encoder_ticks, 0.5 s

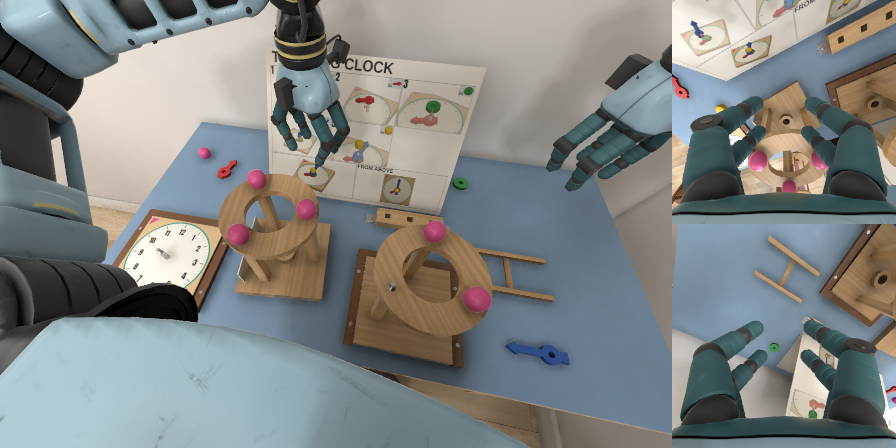R joints 129 42 -115 94 -62 91 94, 483 -201 250, 0 0 -100, -66 75 0, 40, tips 18 -29 131, 19 28 131, -19 27 130, -19 -28 131. L joints 110 53 -90 112 -73 98 -44, 419 184 220, 0 -2 -100, -27 -96 2, 42, tips 19 29 131, 19 -29 131, -19 -29 131, -19 28 131. Torso joints 542. Head 21 58. Camera 117 25 517, 49 19 -85, 36 -93 0
3518,2527,741,3114,1341,3086,3121,40,18,-29,131,19,28,131,-19,27,130,-19,-28,131,3295,2645,1021,3326,1221,3169,1544,42,19,29,131,19,-29,131,-19,-29,131,-19,28,131,542,2290,2709

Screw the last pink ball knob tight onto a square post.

3518,2526,741,3113,1341,3087,3121,40,18,-28,131,19,28,131,-19,27,130,-19,-28,131,3272,2826,949,3208,1152,3151,1817,42,19,29,130,19,-29,131,-19,-29,131,-19,28,131,541,2290,2709
